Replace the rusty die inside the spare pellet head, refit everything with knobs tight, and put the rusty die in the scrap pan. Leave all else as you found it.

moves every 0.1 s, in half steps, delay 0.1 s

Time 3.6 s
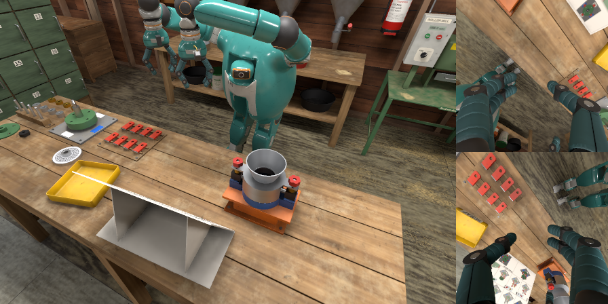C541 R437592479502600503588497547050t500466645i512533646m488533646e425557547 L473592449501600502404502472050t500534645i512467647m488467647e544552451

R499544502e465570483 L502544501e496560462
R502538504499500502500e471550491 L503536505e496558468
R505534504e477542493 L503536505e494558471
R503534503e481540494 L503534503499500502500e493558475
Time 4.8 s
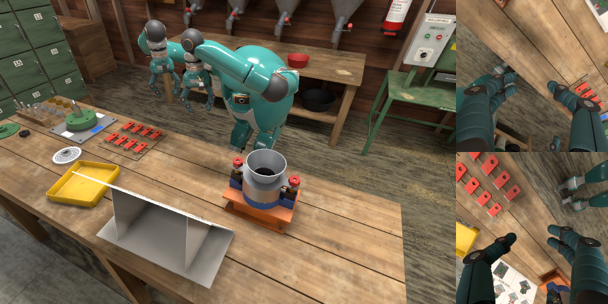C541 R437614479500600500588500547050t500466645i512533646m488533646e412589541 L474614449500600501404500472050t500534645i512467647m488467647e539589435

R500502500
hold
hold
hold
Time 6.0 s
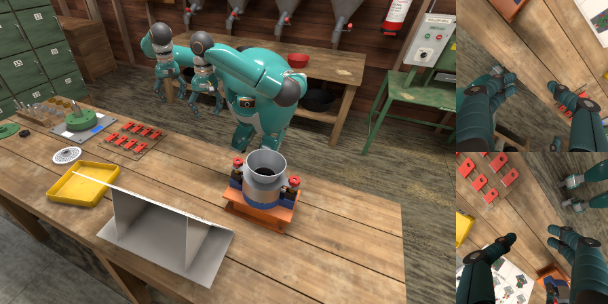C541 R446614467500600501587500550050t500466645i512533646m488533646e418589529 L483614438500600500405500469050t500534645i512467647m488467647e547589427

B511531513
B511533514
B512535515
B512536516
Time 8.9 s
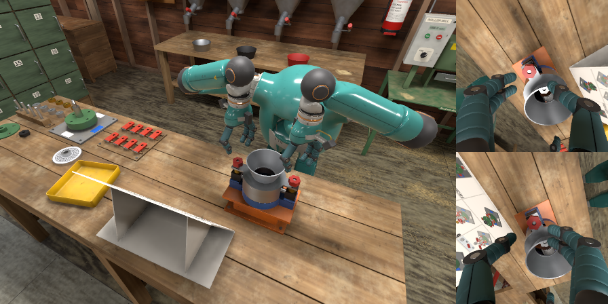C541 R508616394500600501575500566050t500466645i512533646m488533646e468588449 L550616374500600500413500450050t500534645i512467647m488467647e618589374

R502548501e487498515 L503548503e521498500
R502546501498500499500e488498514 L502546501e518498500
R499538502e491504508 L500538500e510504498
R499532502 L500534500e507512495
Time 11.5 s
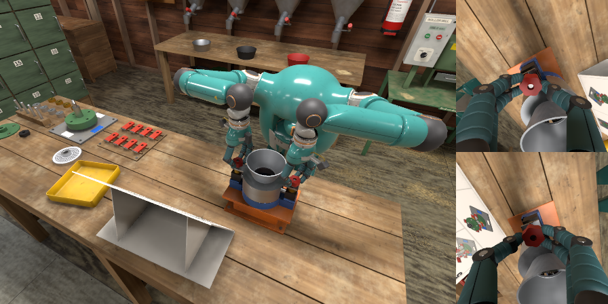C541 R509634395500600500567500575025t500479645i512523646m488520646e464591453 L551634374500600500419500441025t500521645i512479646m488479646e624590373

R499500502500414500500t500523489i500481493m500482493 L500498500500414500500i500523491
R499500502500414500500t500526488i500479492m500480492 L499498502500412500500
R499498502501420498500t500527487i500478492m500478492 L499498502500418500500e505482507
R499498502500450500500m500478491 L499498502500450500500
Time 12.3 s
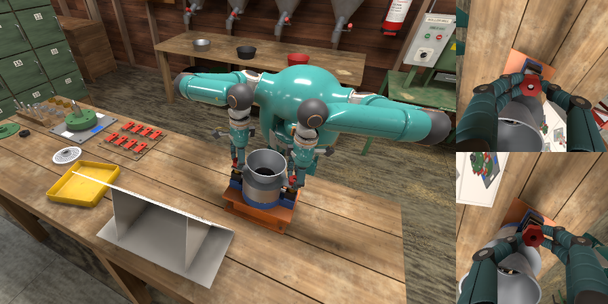C541 R509634395500600500486500599024t500480645i512522646m488520646e464594451 L552634374500600500493500400025t500521645i512479646m488478647e625586375

R497498500t500507498i500494499m500494499 Lt500492497i500506498m500507498
Rt500499500i500501500m500501500 Lt500501500i500499500m500499500
Rt500498500i500502500m500502500 Lt500502500i500498500m500498500
R497498500500504500500t500497500i500503500m500503500 L497498503499504502500t500503500i500497500m500497500
R497500503500510497500t500497500i500504500m500504500 L499498504502508504500t500503500i500496500m500496500
R498500509498520493500t500487500i500512500m500513500 L501498508502512507500t500512500i500488500m500489500
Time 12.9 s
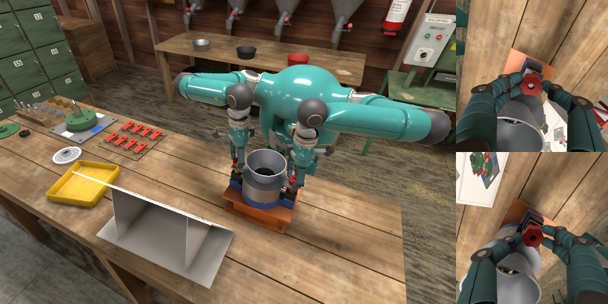C541 R509633395500600500487500599030t500477645i512524646m488523647e464594451 L551634374500600500492500400031t500524646i512477647m488476647e625586375

R500500516498536487500t500477500i500519500m500520500 L505500512502522513500t500522499i500481500m500482500
R501500520499548483500t500470499i500525500m500525500 L510500516504532517500t500531498i500476500m500476500
R506502521497552482500t500474500i500525500m500525500e472502539 L511500518506534518500t500526500i500475500m500475500
R510502519497552482500t500485500i500517500e476498537 L513500516506532518500t500515500
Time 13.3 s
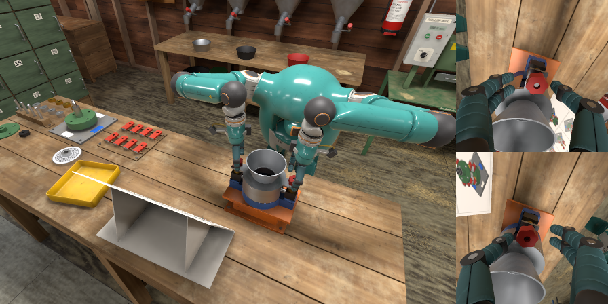C541 R509633398509600498513501599068t500456646i512541647m488541647e460595456 L552633377491600503476501403068t500545645i512460647m488460647e631588374

R511498518497540485500e481498531 L514500515504526514500m500490499
R511498515498526490500 L511500515503518508500
R511500518498514496500 L511502518502510504500
R513500522 L513502522
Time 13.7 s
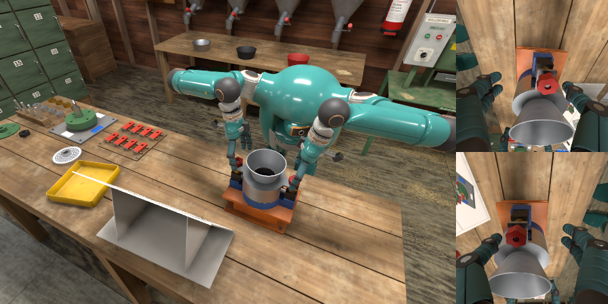C541 R511633402518598491542500591099t500441646i512558647m488557647e455595463 L555633381482598509457500410099t500559645i512443647m488443647e638591374

R524500518 L523500520
R536500513 L532498515
R541498514t500506501 L536498513t500493501
R534498519t500510502 L532498518t500489502
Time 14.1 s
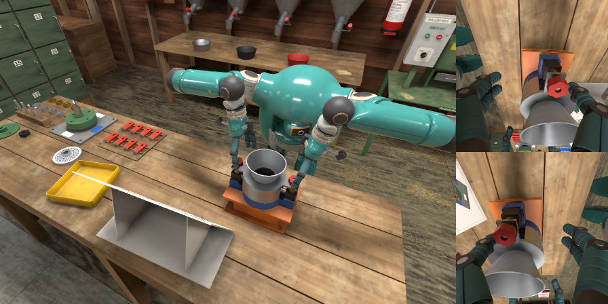C541 R515634404518598490545501589108t500433644i512558647m488558647e455595463 L559634384481598509455500410108t500568644i512443647m488442647e643591374

R520498525t500512502 L520498525t500487503
R505498528t500512502 L505498531t500487503
R491500526t500510502 L491498529t500489502
R479502524t500506501 L478500529t500490501
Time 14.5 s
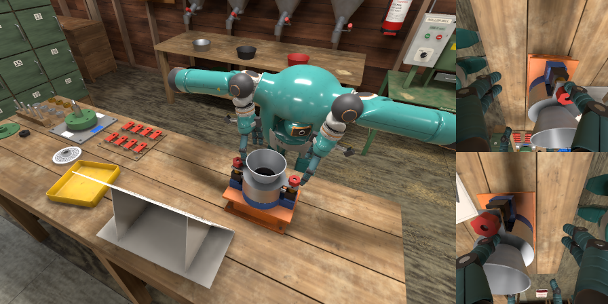C541 R521633408519598490543501590101t500439645i512558647m488558647e456594463 L564634387481598509457500410103t500562645i512443647m488442647e648591376

R469502518 L463502524t500494501
R464502511t500499500 L460500513
R462502501t500495500e489498525 L463500503t500504500
R464500493t500492499 L467500492t500507499
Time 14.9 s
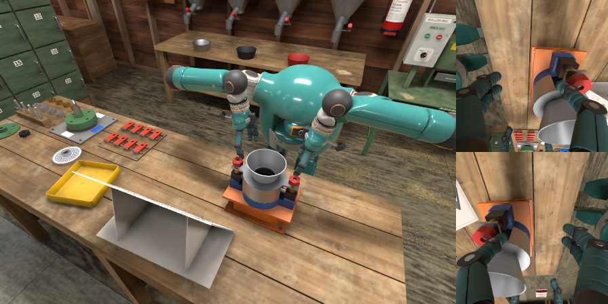C541 R516633413519598490544501590090t500451647i512558647m488558647e453595468 L559633392481598509456500410090t500549647i512443647m488442647e642590375

R472500484t500489499 L473502485t500508499
R480502477t500487498 L481502479t500510499
R492502472500500500500t500484498 L494502474t500511498e499496502
R506500468t500484497 L506502471t500510498
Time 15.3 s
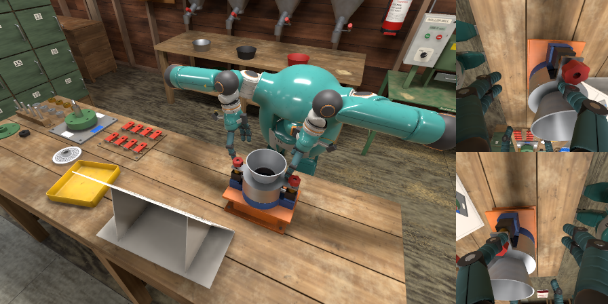C541 R510633412518598491545500589090t500451647i512558647m488558647e451595471 L553633391482598509455500411093t500553647i512443647m488442647e636590374

R521498470t500485497 L519500472t500508498
R534498476 L531500477t500505499
R539498486 L539500486
R538498496t500503501 L541498496t500496501
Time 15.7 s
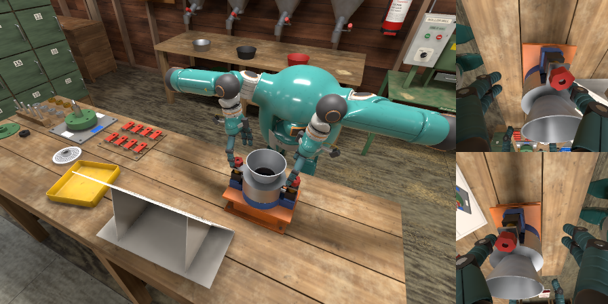C541 R512633406519598491545500589109t500432643i512558647m488558647e454595465 L555633385481598509454500411108t500567644i512443647m488442647e639590374

R534498506t500506502 L536498507t500492502
R528498514t500509503 L529498515t500489502
R519498521t500511503e502488504 L519498521t500487503
R507500525t500513503 L506498526t500486503
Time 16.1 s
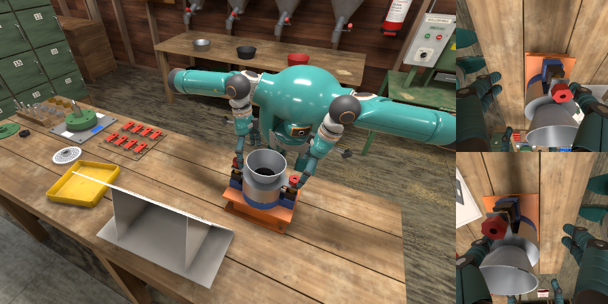C541 R519633406519598491544500590110t500430643i512558647m488558647e456594462 L563633385481598509456500410109t500569643i512443647m488442647e646591375

R493500526t500514503 L492498530t500486502
R479502527t500512502 L478498531t500486502
R468502522t500508501 L464500530
R460502513t500503500 L456502517
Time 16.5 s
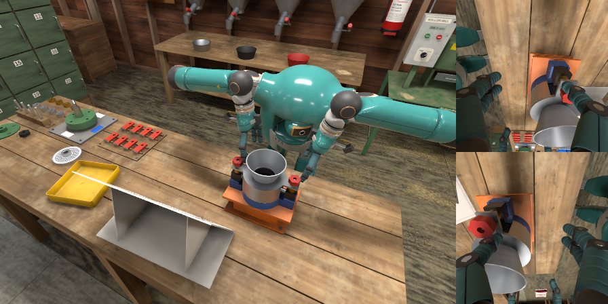C541 R521632410519598490543501590099t500442646i512558647m488558647e455593465 L564633389482598508458500409099t500558645i512443647m488442647e646590376

R459504502t500498500 L462502501t500502500
R465502491t500494500 L468502494t500505500
R473500485t500491499 L475500486t500508499
R479500479t500488499 L483500480t500510499
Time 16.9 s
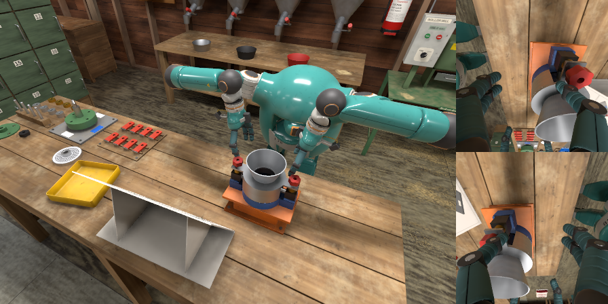C541 R513633413519598491544500590089t500452647i512558647m488558647e452594470 L556633392482598509456500410089t500548646i512443647m488442647e638589374

R492502472t500485498 L495502475t500510499
R508500470t500485498 L506502471t500510499
R522500471t500486498 L519502472t500509499
R535500475t500490498 L531502477t500507499
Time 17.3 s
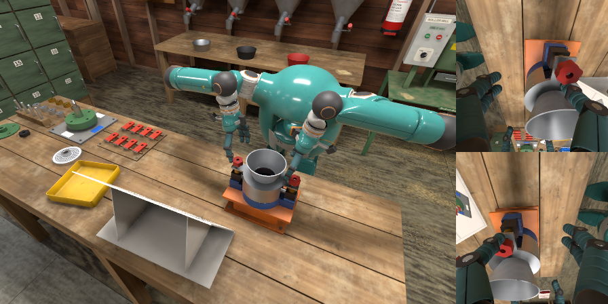C541 R509633409518598491546500589098t500443646i512558647m488558647e452595469 L552633388481598509454500411098t500557646i512443647m488442647e636590374

R540498484t500498499 L540500484t500502499
R539498494t500503500 L542500497t500496500
R534498506t500507501e513488485 L536500507t500493501
R528498514t500509502 L529498515t500490502
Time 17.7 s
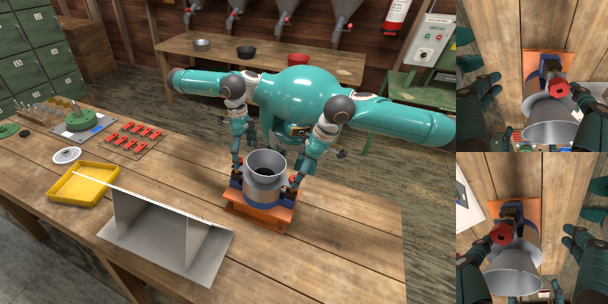C541 R516633405519598491545500589111t500430643i512558647m488558647e456595463 L559633384481598509455500411110t500569643i512443647m488442647e643591374

R519498521t500511503 L519498524t500488502
R509500526t500513503 L508498528t500487503
R494500529t500513503 L494498532t500486503
R479500527t500511502 L480498533t500486502
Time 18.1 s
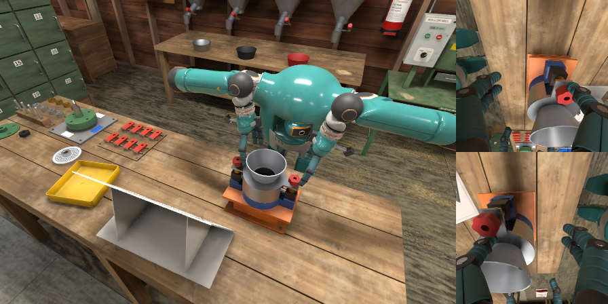C541 R521632407519598491544500590107t500434644i512558647m488558647e456593462 L564633386481598509457500410107t500567643i512443647m488442647e647591376

R467502519t500507501 L464500530t500488502
R460502513t500502500 L455502519e464490495
R459504502t500497500 L461502503t500502500e467494495
R465502491t500493500 L467502495t500506500
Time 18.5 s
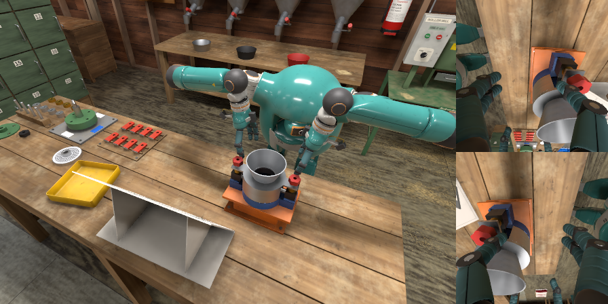C541 R517632413519598490543501590091t500450646i512558647m488558647e453594468 L560632392481598508457500410090t500549646i512443647m488442647e642589375

R472502484t500491500 L475502486t500509499
R479502479t500488499 L483502480t500509499
R492502472t500485498 L494500474t500510499
R506500468t500485498 L506500471t500510499
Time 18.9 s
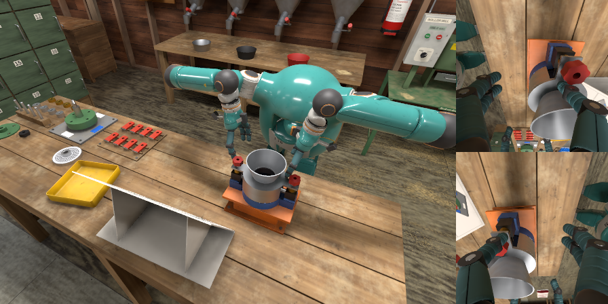C541 R511632412519598491544500590089t500451647i512558647m488558647e452595471 L553632391482598509455500411091t500551647i512443647m488442647e636589374

R521498470t500486498 L521500473t500509498
R532498475t500490498 L530502478t500507498
R525498487t500497499 L525500487
Rt500502500 L514498499t500497501
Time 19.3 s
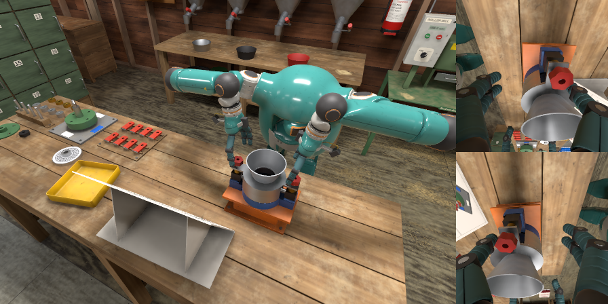C541 R512632406519598491546500589108t500433644i512558647m488558647e454595465 L555633385481598509454500411107t500566644i512443647m488442647e639590374

R504500501t500505501 Lt500494501
Rt500508501 Lt500492502
R506498500t500509502 L506498502t500490502
R517496502t500511502 L519498503t500489502
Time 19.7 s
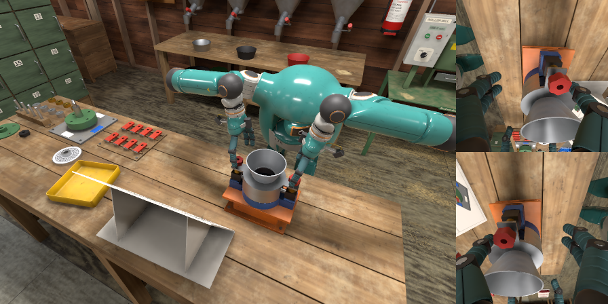C541 R513632405519598491545500589109t500432643i512558647m488558647e454595464 L556633385482598509455500411108t500567644i512443647m488442647e640590374

R530496502t500511502 L531498503t500488502
R536496507t500513502 L536498510t500487503
R531496516t500515502e508488494 L532498518t500485503
R522498524t500516502 L520498525t500484503
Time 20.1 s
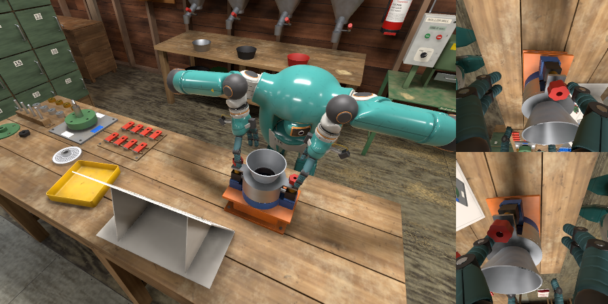C541 R518632405519598491545500590107t500433644i512558647m488558647e456595462 L560633384481598509456500410107t500567644i512443647m488442647e644591375

R508498528t500514502 L508498531t500484502
R493500526t500509501 L494498532t500488501
R483500522t500502501 L482500530
R476500516t500494500 L473500522t500497500
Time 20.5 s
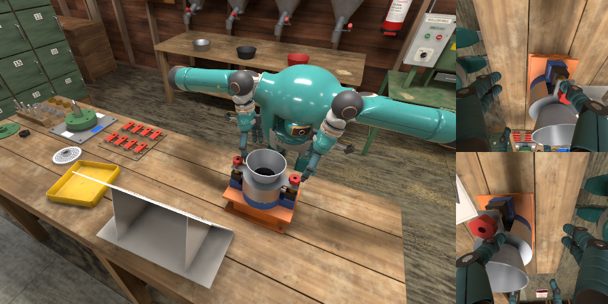C541 R521632410518598491544500590092t500449646i512558647m488558647e456593464 L564632388481598508457499410093t500552646i512443647m488442647e647590376

R471502512t500492500 L470500516t500503500
R466502505t500489499 L469500508t500507500
R466502497t500489499 L467502498t500509499
R471502485t500488498 L472502489t500510499
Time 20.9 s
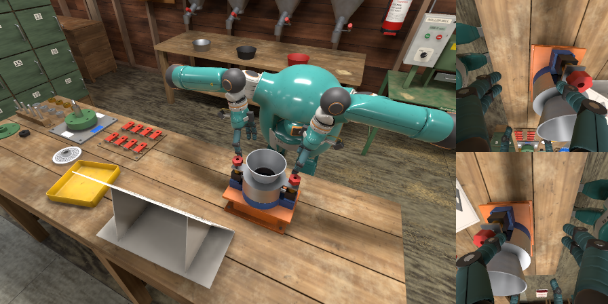C541 R515632414519598491544500590092t500449647i512558647m488558647e452594469 L558632393482598509456500410090t500549647i512443647m488442647e640589375

R477502478t500486498 L479502482t500510499e483498498
R491500474t500487497 L490500475t500510499e494496500
R504500474t500492498 L502500473t500509498
R512500476 L512500476t500507498
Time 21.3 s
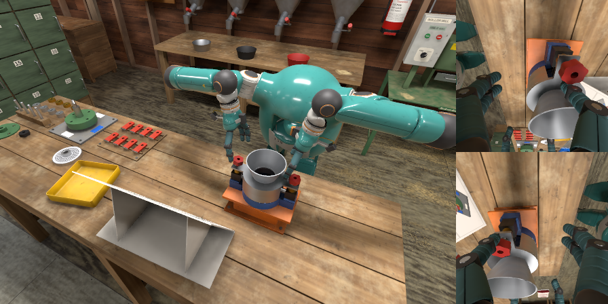C541 R510632411519598491545500589102t500438645i512558647m488558647e452595470 L552632390482598509455500411097t500556646i512443647m488442647e636589374

R520498480t500501500 L523500480
R527498487t500504501 L532500485t500500499
R529500491t500506501e516490479 L532502491t500497501
R520500496t500508502 L521500497t500494502
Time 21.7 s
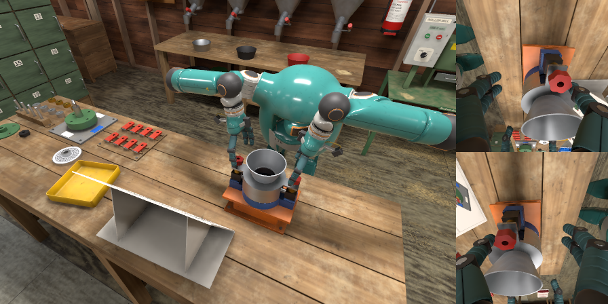C541 R514632406519598491544500590109t500432643i512558647m488558647e454595464 L556632385481598509455500411108t500567643i512443647m488442647e640590374

Rt500509502 Lt500492502
R499498504t500510502 Lt500490502
Rt500510502 Lt500489502
Rt500511502 L503500505t500488503
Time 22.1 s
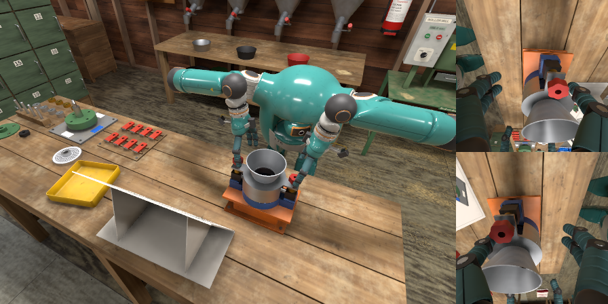C541 R516632405519598491544500590106t500434644i512558647m488558647e456594463 L559632384481598509456500410107t500567644i512443647m488442647e642590375

Rt500512502 Lt500487503
Rt500510502 Lt500489502m500501500
R497500500t500504501i500492500m500492500 L497500500t500495501i500508500m500509500
R495498488t500502501i500489500m500489500 L494498489t500497501i500511500m500512500
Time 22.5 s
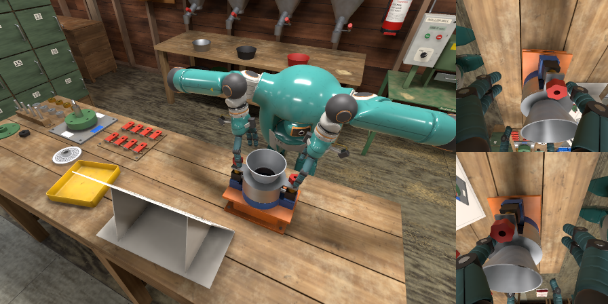C541 R516632404519598491543500590104t500437645i512558647m488558647e456594463 L559632383481598509456499410105t500564645i512443647m488442647e642590375

R487496478505514507500i500489500m500489500 L489498480498514496500i500511500m500512500
R481498473509530513500i500489500m500489500 L481500476492534491500i500511500m500512500
R477502472513538516500i500489500m500489500 L478502476488550487500i500511500m500512500
R477504475513538516500i500489500m500488500 L476502479486558485500i500511500m500512500
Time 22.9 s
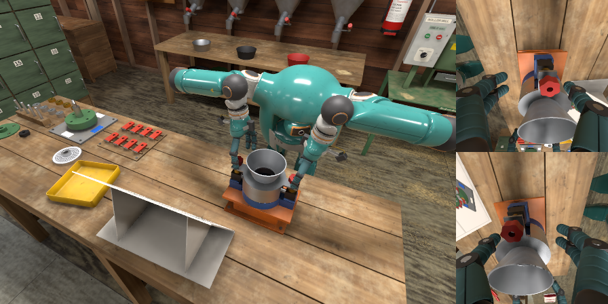C541 R514631400513599493553499585090t500439646i512546647m488546647e459593459 L556632380486599508445499416090t500562646i512454647m488455646e637591374

R480504480511532515500t500502500i500494500m500494500 L476502482486554485500t500495500i500502500m500501500
R483502483507526514500t500515500i500494499m500494499 L480502483486548488500t500484500i500506499m500506499e456494502
R489500488503518508500t500510500m500496500 L488502490491534492500t500490500i500504500m500504500e473492503
Rt500515500i500495500m500496500 Lt500486500i500505500
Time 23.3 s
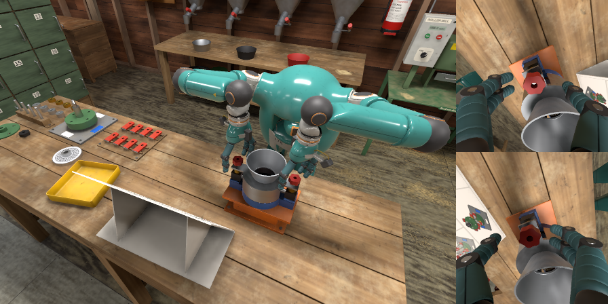C541 R509632396503600499571499571080t500440646i512537647m488537647e463591453 L552632376497600503419500442079t500559646i512462647m488463647e625591373

Rt500514499i500497500 Lt500487499i500503500
Rt500513499 Lt500487500i500502500
Rt500511500 Lt500489500
Rt500508499i500493499m500493499 Lt500491499i500509499m500508499
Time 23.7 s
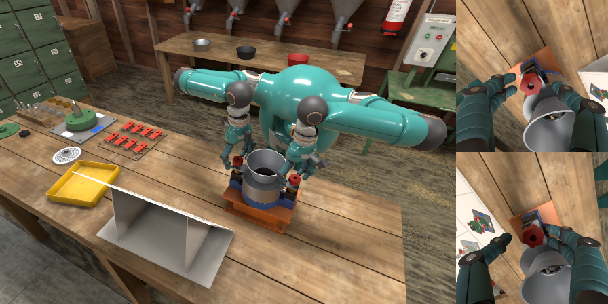C541 R508632395500600500575500567058t500458646i512532647m488533647e464590453 L551632375500600500413500450057t500542646i512467647m488468646e624590373

Rt500518496i500484496m500484496 Lt500481495i500517496m500517496
Rt500505500i500496500m500495500 Lt500495500i500505500m500505500
Rt500503501i500497501m500497501 Lt500497501i500503501m500503501
Rt500501502i500504502m500504502 Lt500500502i500496502m500496502
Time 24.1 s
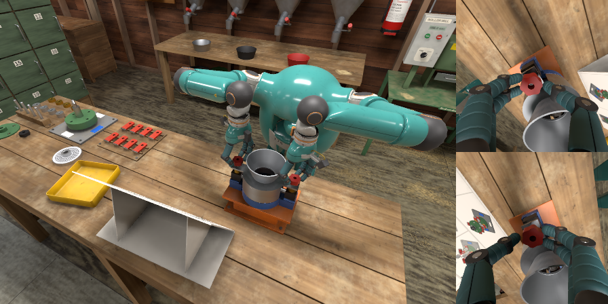C541 R508632395500600500575500567031t500474643i512523645m488522645e464590453 L551632375500600500413500450029t500525643i512478645m488478645e624590373

Lt500497501
Rt500504500 Lt500496500
Rt500505500 Lt500496500
Lt500495500
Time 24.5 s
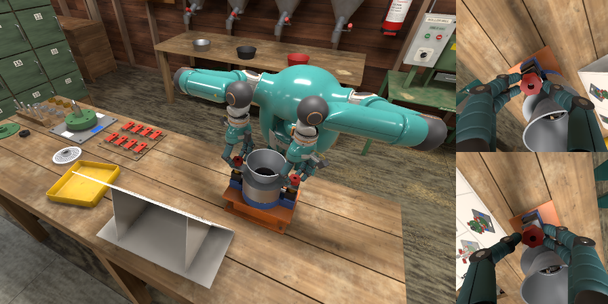C541 R508632395500600500575500567034t500474645i512526646m488526647e464590453 L551632375500600500413500450033t500525645i512474647m488475646e624590373

Rt500504500
Rt500503499i500497499m500497499 Lt500493498i500506499m500506499
Rt500512496i500490498m500490498 Lt500483493i500515496m500514496
Rt500521491i500483495m500482495 Lt500474487i500523492m500522492
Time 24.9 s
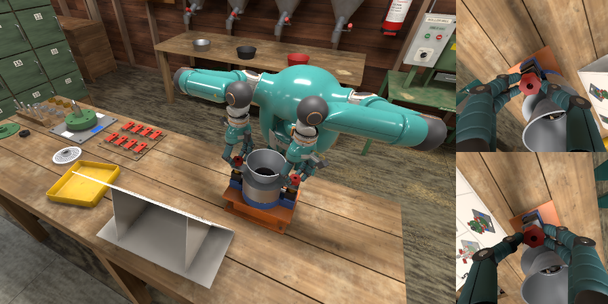C541 R508632395500600500575500567029t500478645i512525646m488525646e464590453 L551632375500600500413500450028t500521645i512475647m488476646e624590373

Rt500527486i500479492m500478492 Lt500474487
R502500501502480501500t500526487i500480493 L500498500500482500500t500473486i500522491m500521492
R502496501502446501500t500527487i500479493m500478492e503500497 L501496498500446500500t500473487i500522492
R503494500501422498500 L503494500500422500500
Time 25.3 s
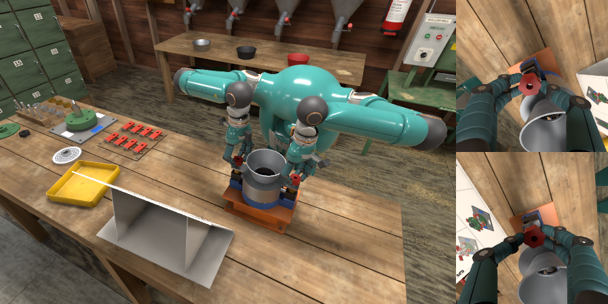C541 R508632395500600500566500575024t500481644i512523646m488522646e464591453 L551632374500600500419500441024t500519644i512477646m488478646e624590373

R502494501501414498500 L502494501500416500500
R502496501500416500500e500506497 L502496501500416500500
R502496501500416500500 L502496501500416500500
R502498501500434500500 L502496501500434500500
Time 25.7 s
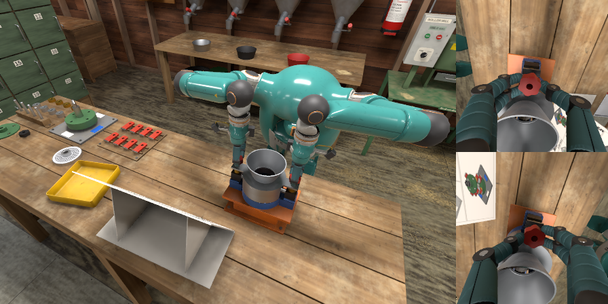C541 R509631395500600500509500600024t500481644i512523646m488522646e464592452 L551631374500600500471500404024t500519644i512477646m488478646e624587374

R500500500501468498500 L502498501501468498500
hold
hold
R500482503 L500484503
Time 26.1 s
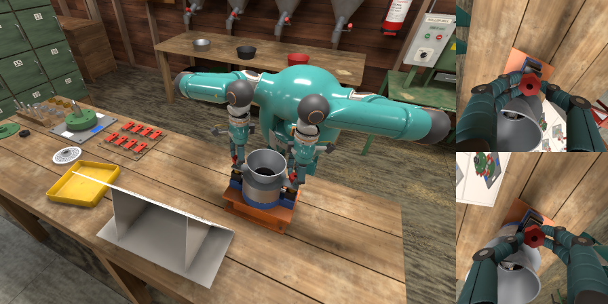C541 R509631395500600501486499599024t500481644i512523646m488522646e464593451 L551631374500600500493500400024t500519644i512477646m488478646e624586375

R497466503499504502500e506470508 L502470501500504500500
R483462504499514502500e501460520 L512464492500512500500
R466468505500528500500e492470528 L527466475500520500500
R451484508500542500500 L544484459500534500500
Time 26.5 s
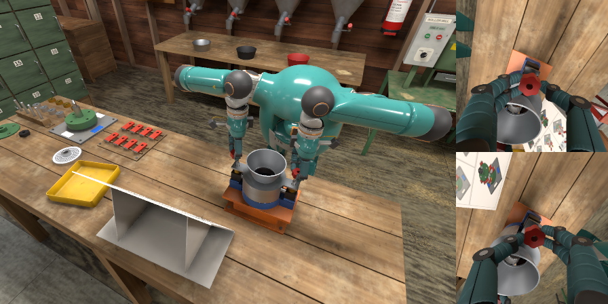C541 R506624396500600500493500600024t500481644i512523646m488522646e465588453 L553625373500600500487500401024t500519644i512477646m488478646e625584376

R438502510500554500500 L556508445500544500500
R438516507500558500500 L548536441500540500500e543524493
R443530501500554500500 L533560447500530500500e533528492
R451556492500536500500 L512576455498516499500
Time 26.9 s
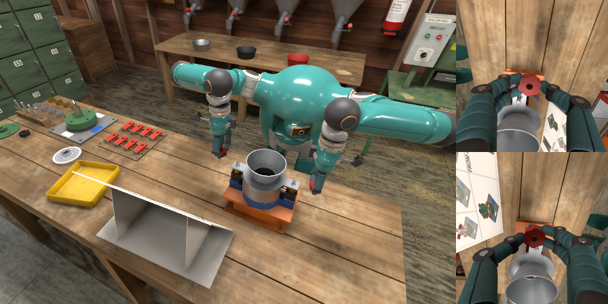C541 R493625397500600500533500594024t500481644i512523646m488522646e460587460 L563629361500600501460501409024t500519644i512477646m488478646e634587375

R460580482500514500500 L496584465
R470592474502504501500 L488588471
R481596470e496540486 L488588474
R487594473e498536487 L491586477
